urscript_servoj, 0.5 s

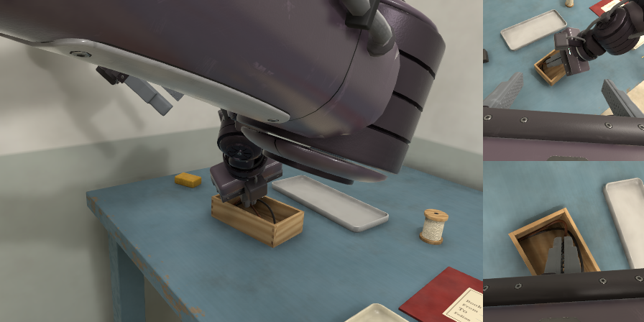R joints 69 -9 -91 51 -38 -21 -125, 598 227 36, 43 45 -78, 90 -27 35, 2. L joints -4 54 28 126 -80 -7 -107, 469 282 221, 59 -46 -67, -62 -79 0, 110. Torso joints 736. Camera 170 -306 345, 57 75 -33, 80 -59 5
servoj([1.2115, -0.1577, -1.5842, 0.8935, -0.6561, -0.3712, -2.1832]) # right
rq_move(251) # right
servoj([-0.0784, 0.9466, 0.4821, 2.1993, -1.3920, -0.1146, -1.8678]) # left
rq_move(0) # left
set_torso([0.736])

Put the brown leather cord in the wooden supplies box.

servoj([1.2135, -0.0989, -1.6095, 0.9112, -0.6374, -0.2570, -2.2714]) # right
rq_move(254) # right
servoj([-0.0796, 0.9459, 0.4841, 2.1991, -1.3925, -0.1141, -1.8689]) # left
